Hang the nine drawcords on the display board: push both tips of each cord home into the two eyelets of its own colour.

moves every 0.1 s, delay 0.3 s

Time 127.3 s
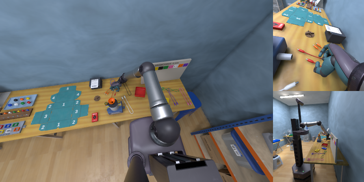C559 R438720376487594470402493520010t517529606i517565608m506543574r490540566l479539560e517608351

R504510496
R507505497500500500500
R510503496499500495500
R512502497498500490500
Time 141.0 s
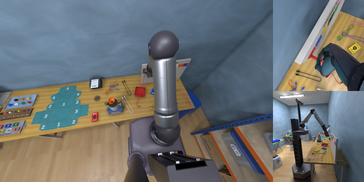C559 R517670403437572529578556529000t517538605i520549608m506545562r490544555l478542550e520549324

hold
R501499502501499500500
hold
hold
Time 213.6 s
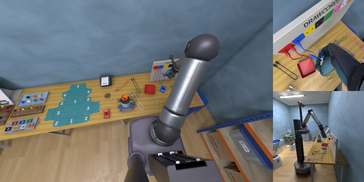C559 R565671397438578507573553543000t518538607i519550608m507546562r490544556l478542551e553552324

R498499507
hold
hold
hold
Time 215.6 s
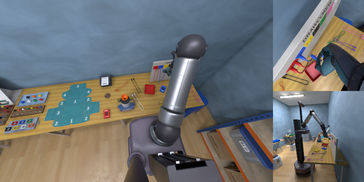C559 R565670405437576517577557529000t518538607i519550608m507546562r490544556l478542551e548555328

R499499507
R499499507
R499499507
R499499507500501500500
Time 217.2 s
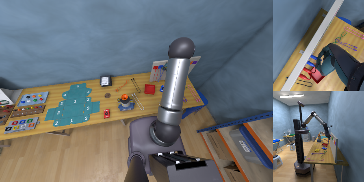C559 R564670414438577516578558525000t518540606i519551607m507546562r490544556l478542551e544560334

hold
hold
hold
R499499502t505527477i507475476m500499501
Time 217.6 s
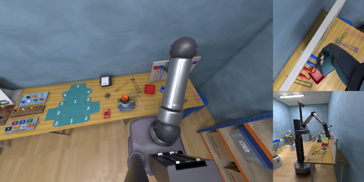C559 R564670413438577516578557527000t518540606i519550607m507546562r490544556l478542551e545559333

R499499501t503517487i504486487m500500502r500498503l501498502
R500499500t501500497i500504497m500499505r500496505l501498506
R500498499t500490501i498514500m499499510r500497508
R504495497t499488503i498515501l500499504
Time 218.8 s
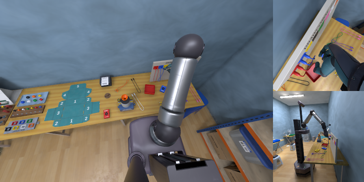C559 R570664403439577519579557522011t517529607i518565608m506544574r490540566l478540559e547552325

R505496478
hold
hold
R501499498
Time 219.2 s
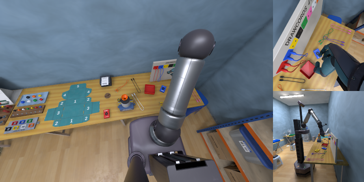C559 R574662390441577523581557514010t517529607i518565608m506544574r490540566l478539559e546546319

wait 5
R500499499
hold
hold
R500507490501493497500
R500515480502486494500
R501526467504476490500
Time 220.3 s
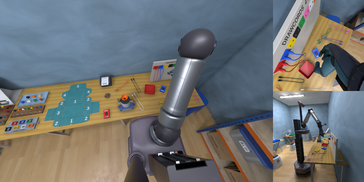C559 R574662389441578522581557513010t517529607i518565608m506544574r490540566l478539559e546545318

R500532459505469487500
R501537454507464486500
R500538453508462486500
R500539453510462487500
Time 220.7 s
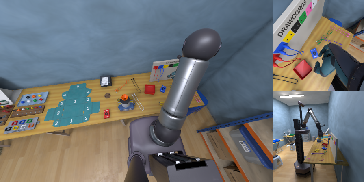C559 R574669381444582513581550532010t517529607i518565608m506544574r490540566l478539559e551545316

R500537455511463488500
R500538457513463489500
R500539459515463490500
R499543463516462492500
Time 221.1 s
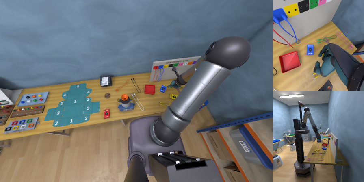C559 R575682366454589500566534567010t517529607i518565608m506544574r490540566l478539559e574548306

R499546467517462493500
R499549473518463495500
R500551478517466496500
R500547485513475498500
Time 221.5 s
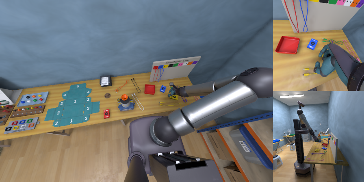C559 R575695354464593497535517592010t517529607i518565608m506544574r490540566l478539559e603567288

R500539490507485499500
R499526495503493500500
hold
hold
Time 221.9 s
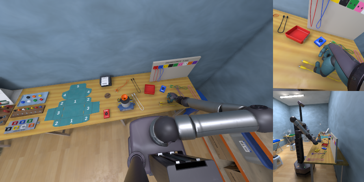C559 R575710349468595501506501600010t517529607i518565608m506544574r490540566l478539559e617595270

hold
hold
hold
hold
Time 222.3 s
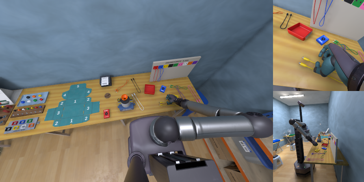C559 R575714348467595501503500600010t517529607i518565608m506544574r490540566l478539559e619599268

R498500500
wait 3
R487508500497501500500
R475516501494501500500
R467525501492501500500
R469529502491501500500
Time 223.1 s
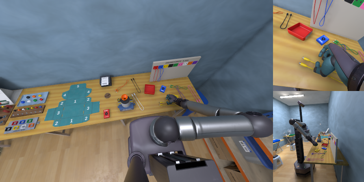C559 R575714348467595501503500600010t517529607i518565608m506544574r490540566l478539559e618599270

R478528500
R487522501
R494514504
R498507509
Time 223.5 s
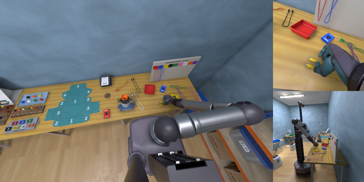C559 R566722348467594493505509600010t517529607i518565608m506544574r490540566l478539559e616600286

R499505512505500499500
R500506514511500499500
R500505513511500499500
R501505509
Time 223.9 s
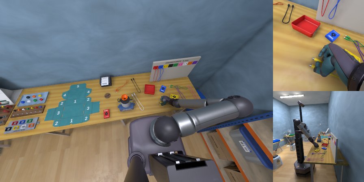C559 R564726350467594491505511599010t518529606i518565608m506544574r490540566l478539559e616603291

R504506505
R508505501
R512503500
R514503499t498504500i500496501
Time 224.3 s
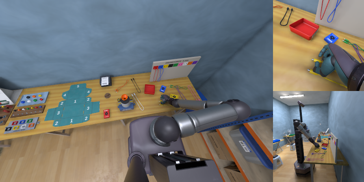C559 R564727355468595499505502600010t518530606i518565607m506544574r490540566l478539559e617609286

R511503499t499504500
Ri500496501
R503503499t499502501i500496501
Rt499502501i500496501
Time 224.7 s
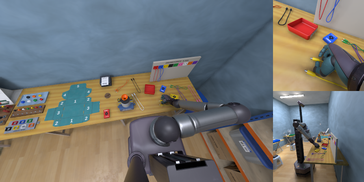C559 R567727355468595501505501600006t519531606i518562607m506544574r490540566l478539559e618610283

Rt499502501
Rt499503501i501496501
Ri501496501
Rt498503501i500496501
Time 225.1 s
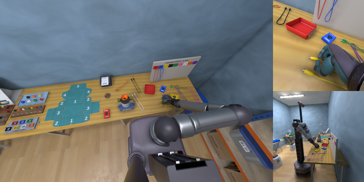C559 R568727355468595501505500600001t519535606i519557607m506544574r490540566l478539559e619610282

Ri500496500
Rt499500499i500498499
Rt500507496i501493496m500500498r500501498l501501498
Rt501513492i503488492m500500497r500500497
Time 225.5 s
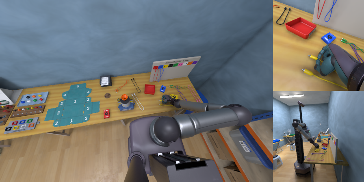C559 R568727355468595501505500600000t519537606i519553608m506544574r490540566l478539559e619610282

Rt501515492i503487492m500500497l501501497
Rm500500497r500500497
Rm500500497r500500497l500500498
Rm500500497r500500497l500500498
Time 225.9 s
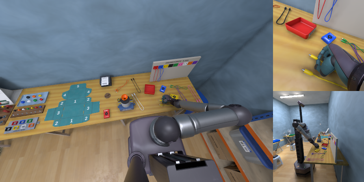C559 R568727355468595501505501600000t519538605i519551606m506544572r490540564l479540558e618611282

Rm500500497r500500497l500500498
Rm500500497r500500497l500501498
Rm500500497l500501498
Rm500500497r500501498l500501498
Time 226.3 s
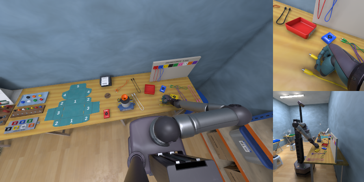C559 R568727355468595501505501600000t519538605i519551606m506544568r490540560l479540554e618611282

R500499499t502521486i504482486l500501498
R499494499t503527480i506477480m500501498
R499484498t504527479i506476479r499501499
R498473497500501500500t504526480i506477480m500501498r499501499
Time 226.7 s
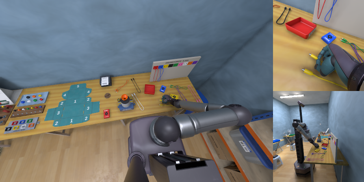C559 R568727355468595501505501600000t519538605i519551606m506544565r491541558l478541552e618610282

R498459496496504500500t503522484i505479484m500501498r499501498l500501498e492451507
R498447494487508501500t502519487i504482487m500501497r500501498
R497438494478511502500t501515490i503485490r500501498
R496433493470513503500t502517489i504484489m500500499r500501499
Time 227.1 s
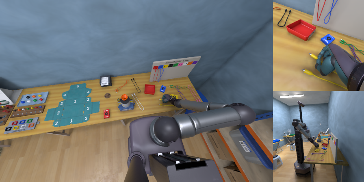C559 R568721354468595501506501600000t518540605i519551606m506545562r490542557l478542551e618603282

R495430494469515504500t503521485i505480485m500500501r500501500
R495425495474516504500t503524482i505478482l500499501
R495422495480517503500t504526479i506476479m500499502
R495421494485517503500t505529476i507474476
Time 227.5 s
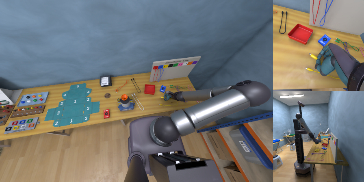C559 R567702351464591480518528594000t518539606i519551607m506546561r490543555l478543550e600569298

R495422493487517503500
R495423492487516504500
R496424492487516505500
R496424492488516506500
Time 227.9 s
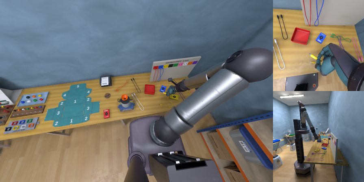C559 R566677349456585470533546582000t518540606i519551607m506545562r490543555l478542551e574544298

R497424491489516506500
R497424491490516505500
R496424491491516505500
R496424491492516505500
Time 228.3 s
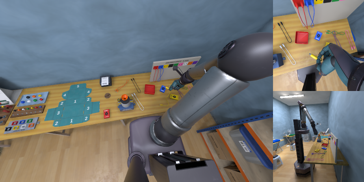C559 R564653346446578468544558569000t518540606i519551607m506545562r490543555l478542551e555533288

R493425491492516505500
R490425490493515505500
R482431489493515506500
R470442488494515506500
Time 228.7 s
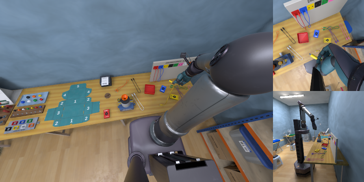C559 R562629344437573472552566555000t518540606i519551607m506545562r490543555l478542551e543528276

R461465490494516507500
R463502496494516506500
R473536504496516505500
R489559511498516501500t504526478i506475478
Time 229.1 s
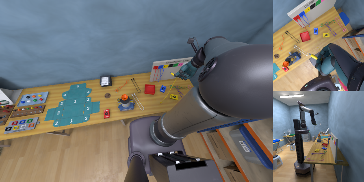C559 R554609341429567479556572541000t518540606i519551607m506545562r490543555l478542551e533527266

R502567517501516495500t503523482i505478482m500501499r500501499l500501499
R512567520504516489500t503521484i505479484
R518565524505515484500t504524481i506477481l501500500
R523562528505515483500t504527478i506475478r500500501
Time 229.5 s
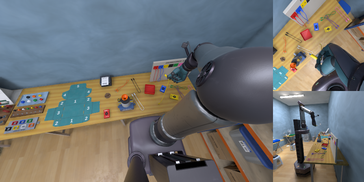C559 R548623344425565490560575528000t518540606i519551607m506545562r490543555l478542550e535527269

R527558534504515484500t505529475i507473475m500500501
R532554539503513489500
R536550543502510494500
R539547546501506497500
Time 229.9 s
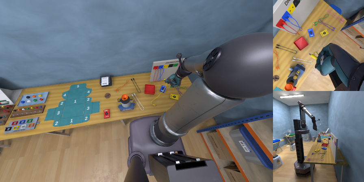C559 R554644353435576504575563520000t518540606i519551607m506546562r490544555l478542550e543529281

R540545548i507473474
R539542550e538538556
R533536549
R521525546
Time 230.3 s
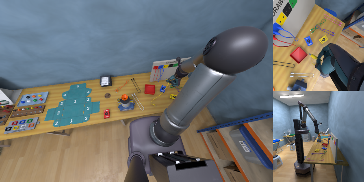C559 R566659367440579511580559514000t518541606i519551607m506546562r490544556l478542550e554536300

R510514538
R502506527
R499501516t505526478i507475477
Rt504523482i506477481m500500498r499501498l500501499
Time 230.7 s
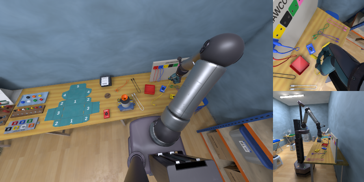C559 R574669382440579511580559513000t518541606i519551607m506546562r490544556l478542550e562547313

Rt503519486i505480485
Rt502516489i504484489
Rt502515490
Rm500500501r500500501l500499501
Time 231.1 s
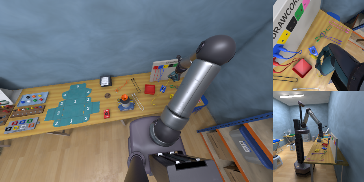C559 R574669386440580511580558513000t518540607i519551608m507546561r490544555l478543550e562549316

hold
Rm500500502r500499501
hold
hold
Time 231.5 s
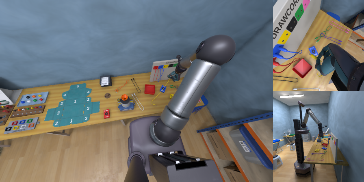C559 R574669386441580511580558513000t518540607i519551608m507546561r490544555l477542550e562549316

hold
hold
hold
hold
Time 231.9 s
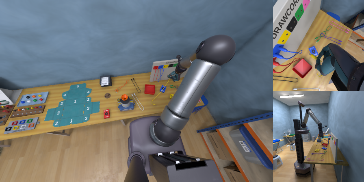C559 R574669386441580511580558513000t518540607i519551608m507546562r490543556l477542550e562549316

hold
hold
hold
hold
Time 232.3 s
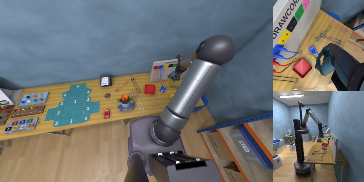C559 R574669386441580511580558513000t518540607i519551608m507546562r490543556l477542550e562549316

hold
hold
hold
hold
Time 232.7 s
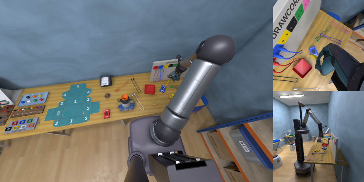C559 R574669386441580511580558513000t518540607i519551608m507546562r490543556l477542550e562549316

hold
hold
hold
R499500508503498500500
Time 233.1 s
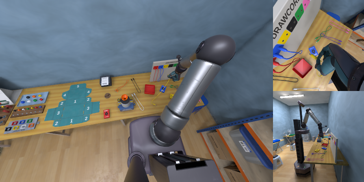C559 R574669386441580511580558513000t518540607i519551608m507546562r490543556l477542550e562549316

R498501517507497501500
R497502528512495502500
R497502535515494502500
R497502538514494503500
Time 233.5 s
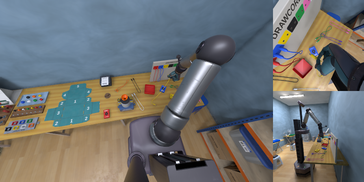C559 R573669388440579512580558516000t518540607i519551608m507546562r490543556l477542550e563549316

R496501539512494502500
R495500536508496502500
R495500531505498501500
R495499523
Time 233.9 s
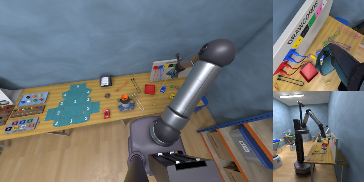C559 R572670400437575519577557529000t518540607i519551608m507546562r490543556l477542550e568554318

R497499516
R498499511
R499499508
R498499507
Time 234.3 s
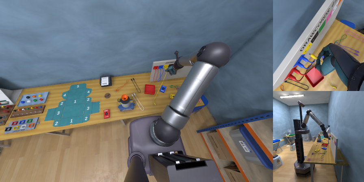C559 R571670409436574521576556533000t518540607i519551608m507546562r490543556l477542550e569558322

R498499507
R498500507500501500500
R498499508499502500500
R498498510499503499500t502517489i504483488
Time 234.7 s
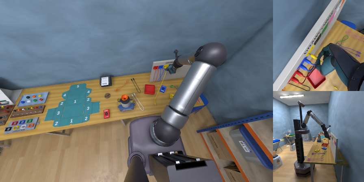C559 R570670412436574521576556533000t518540607i519551608m507546562r490543556l477542550e568559324

R497498511498503499500t503520486i505481485
R496498512498503499500t503523483i505479482
R496497513498503500500t504525480i506477479
R496498511498503500500t505527477i507475476
